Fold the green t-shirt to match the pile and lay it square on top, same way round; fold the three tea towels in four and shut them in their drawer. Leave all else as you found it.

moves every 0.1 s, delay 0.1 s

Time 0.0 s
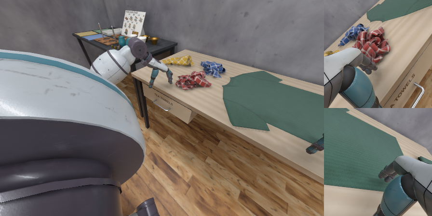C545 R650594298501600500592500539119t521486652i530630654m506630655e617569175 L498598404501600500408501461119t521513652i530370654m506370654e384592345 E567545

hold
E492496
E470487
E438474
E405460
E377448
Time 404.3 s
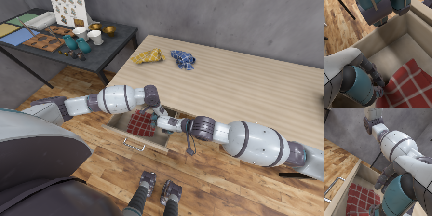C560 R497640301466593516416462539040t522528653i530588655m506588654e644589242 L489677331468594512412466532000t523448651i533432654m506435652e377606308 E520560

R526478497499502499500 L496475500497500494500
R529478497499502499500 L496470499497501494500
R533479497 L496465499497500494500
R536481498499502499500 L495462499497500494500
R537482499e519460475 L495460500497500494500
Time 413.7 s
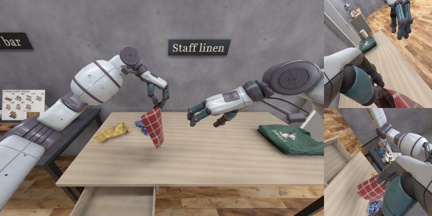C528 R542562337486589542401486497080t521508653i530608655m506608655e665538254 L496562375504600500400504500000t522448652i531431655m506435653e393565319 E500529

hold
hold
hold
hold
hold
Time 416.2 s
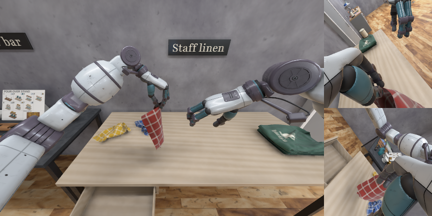C528 R541562337486589542401485497080t521508653i530608655m506608655e665538254 L496562375506600501400506497000t522448652i531431655m506435653e391566318 E500529

L500500501502493495500
L500500501502492494500
L500501500502491493500
L500500500503490493500
L500500500503490493500
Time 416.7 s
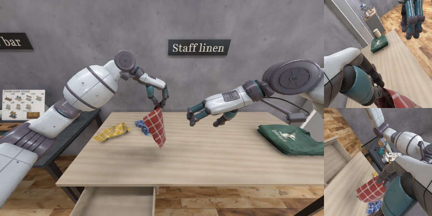C528 R541562337485589542401485497080t521508653i530608655m506608655e665538254 L497562376516598506403517482000t522448652i531431655m506435653e385571313 E500529

L500501500502491492500
L500501500502491492500
L500501501502490493500
L500500501502490493500
L500501500503491493500e487508488
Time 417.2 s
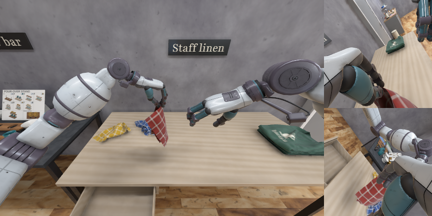C528 R541562337485589542401485497080t521508653i530608655m506608655e665538254 L497562376527595514411530466000t522448652i531431655m506435653e379577308 E500529

L500501500503491493500
L501501500503491493500t505466483
L501500500502490493500
L500500500502491494500
L501501500502493494500
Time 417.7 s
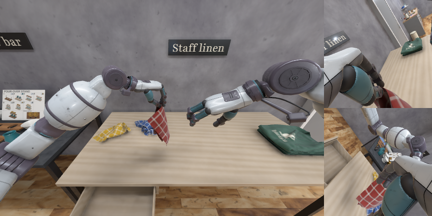C528 R541562337485589542401485497080t521508653i530608655m506608655e665538254 L498562377535591523423542453000t522448652i531431655m506435653e374581302 E500529

L501501500502495496500
L500501500501496497500
hold
hold
hold
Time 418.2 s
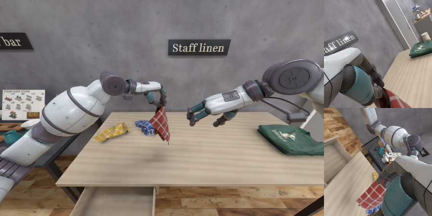C528 R541562337486589542401485497080t521508653i530608655m506608655e665538254 L498562377538588527428547449000t522448652i531431655m506435653e373584300 E500529

hold
hold
hold
L501498500502500498500
L501496500504500495500
L502495499505499493500
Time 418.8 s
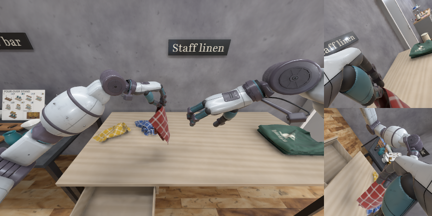C528 R541562337486589542401485497080t521508653i530608655m506608655e665538254 L498562377540587528429549450000t522448652i531431655m506435653e372586299 E500529

L502493499506499491500
L504492499508500489500
L504491499509500488500
L504492499508500488500
L504492499508500488500
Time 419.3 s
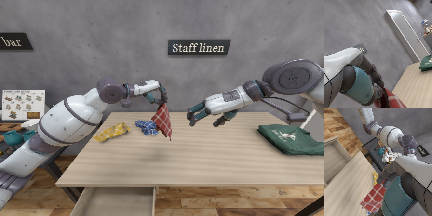C528 R541562337486589542401485497080t521508653i530608655m506608655e665538254 L501557377555574539440567457000t522448652i531431655m506435653e372595294 E500529

L504493499508500489500
L504494500507500491500
L503496500505500493500
L502497500504500495500
L501499500502500497500m500510495
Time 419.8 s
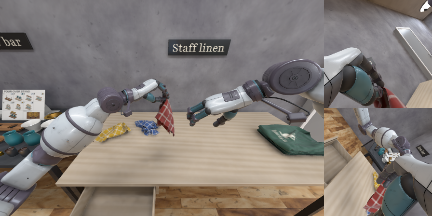C528 R541562337486589542401485497080t521508653i530608655m506608655e665538254 L503553377565559547452581466000t522448652i531431655m506435653e374603290 E500529

hold
hold
hold
hold
hold
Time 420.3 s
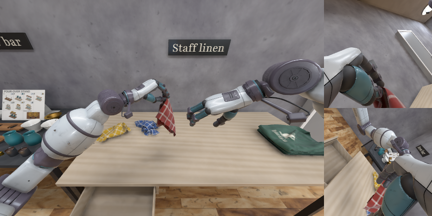C528 R541562337486589542401485497080t521508653i530608655m506608655e665538254 L503553377566557548453582467000t522448651i531431655m505436653e374604290 E500529

hold
hold
hold
hold
hold
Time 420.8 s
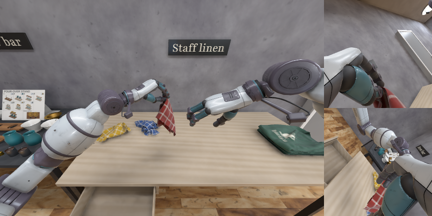C528 R541562337486589542401485497080t521508653i530608655m506608655e665538254 L503553377566557548453582467000t522448651i531431655m505436653e374604290 E500529

hold
hold
hold
hold
hold
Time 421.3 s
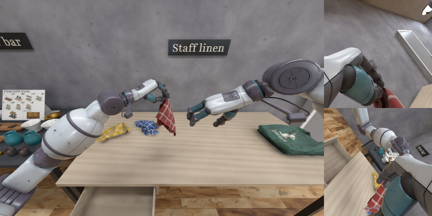C528 R541562337486589542401485497080t521508653i530608655m506608655e665538254 L503553377567557548453582467000t522448651i531431655m505436653e374604290 E500529

hold
hold
hold
hold
hold
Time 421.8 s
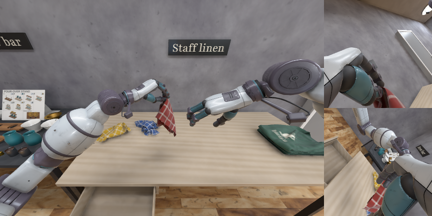C528 R541562337486589542401485497080t521508653i530608655m506608655e665538254 L503553377566557548453582467000t522448651i531431655m505436653e374604290 E500529

hold
hold
hold
hold
hold
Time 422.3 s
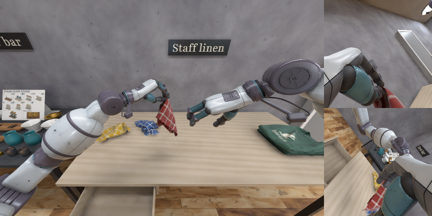C528 R541562337486589542401485497080t521508653i530608655m506608655e665538254 L503553377566557548453582467000t522448651i531431655m505436653e374604290 E500529

hold
hold
hold
hold
hold
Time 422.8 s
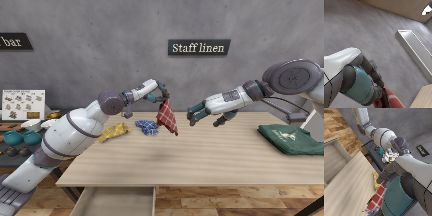C528 R541562337486589542401485497080t521508653i530608655m506608655e665538254 L503553377566557548453582467000t522448651i531431655m505436653e374604290 E500529

hold
hold
hold
hold
hold
hold
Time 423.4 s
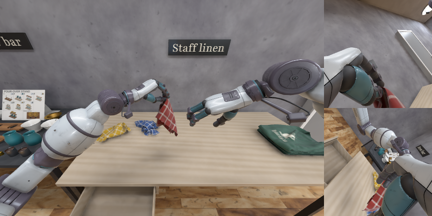C528 R541562337486589542401485497080t521508653i530608655m506608655e665538254 L503553377566557548453582467000t522448651i531431655m505436653e374604290 E500529

hold
hold
hold
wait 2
R500504500503499499500t500504500i500497500m500496500
R500509500506498499500t500507500i500493500m500493500
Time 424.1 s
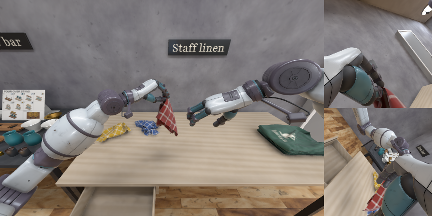C528 R541563337486589544401486496078t521509653i530608655m506608655e665538253 L503553377566557548453582467000t522448651i531431655m505436653e374604290 E500529

R501515499509497500500t500510500i500490500m500490500
R501518500511497500500t500511500i500489500m500490500
R501522500513496499500t500510500i500489500m500489500e505505485
R501523501515496499500t500509500i500490500m500489500
R500523501515496499500t500508500i500495500m500495500
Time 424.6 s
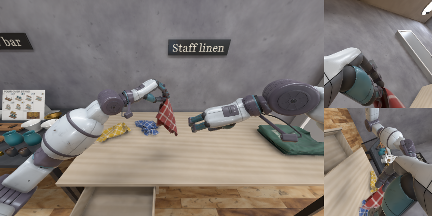C528 R542572339484578561401489488047t522524653i530591655m506591655e668542246 L503553377567557548453582467000t522448651i531431655m505436653e374604290 E500529

R500523501515496499500t500502500i500495500m500495500
R501523502515496499500t500503500
R500524502515495499500t500503499i500496499
R500524503515495499500t501514497i500491498m500495498
R500523503514496499500t500501500i499500500m500500499
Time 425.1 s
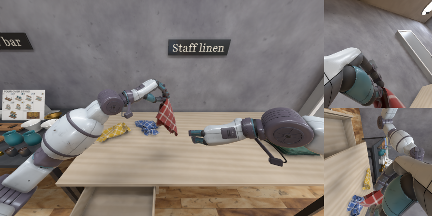C528 R541584341479558579403496477031t522532652i530583654m506585654e669547240 L503553377566558548453582467000t522448651i531431655m505436653e374604290 E500529

R500524503514497500500i500503501m500501500
R499523504514499500500
R498520504512500501500m500501501
R497515503509500501500
R497513503508501501500
